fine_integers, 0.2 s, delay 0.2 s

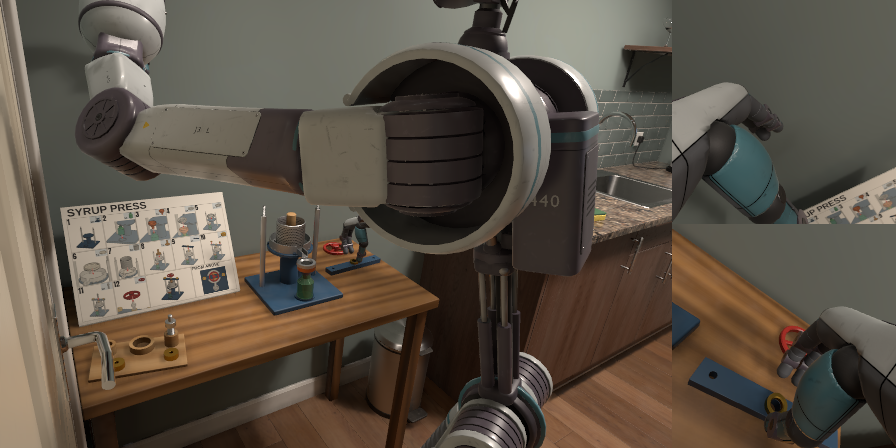R 543 -502 53, 1 -1 -100, 94 -34 2, 45, tips 21 25 153, 30 91 154, 6 91 154. L 861 47 619, 0 0 -100, -94 33 1, 119, tips 21 14 152, 30 -130 154, 6 -130 154. Base. Camera -184 685 705, 52 -77 -37, -80 -59 8
54301,-50213,5349,25564,17928,60,4518,2149,2517,15311,2991,9070,15440,584,9080,15437,86139,4722,61853,18128,-25647,-88,11900,2140,1351,15194,2992,-12959,15360,578,-13010,15448,0,0,0

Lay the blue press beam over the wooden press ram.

54214,-50514,2104,25391,18476,-63,4498,2148,2544,15310,2988,9027,15416,581,9111,15422,86144,4689,61815,18128,-25646,-93,11900,2134,1347,15195,2993,-12955,15362,577,-13005,15449,5,5,-2
